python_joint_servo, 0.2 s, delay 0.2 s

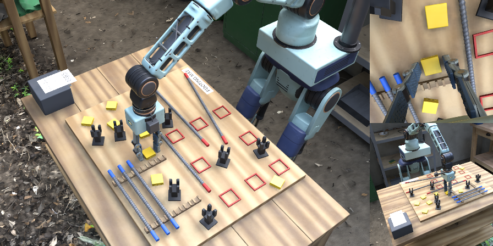R joints -7 57 -5 70 5 53 91, 650 36 890, 0 -1 -100, -100 1 0, 48. Torso joints 406. Base. Camera 1027 765 1893, -39 -55 -73, -82 57 0
arm.servo_j([-0.114, 0.988, -0.095, 1.223, 0.093, 0.932, 1.583])
arm.gripper.move(0.048)
torso.move(0.406)
base.move(0.000, 0.000, 0.000)

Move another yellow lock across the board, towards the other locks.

arm.servo_j([-0.138, 0.902, -0.097, 1.271, 0.086, 0.969, 1.579])
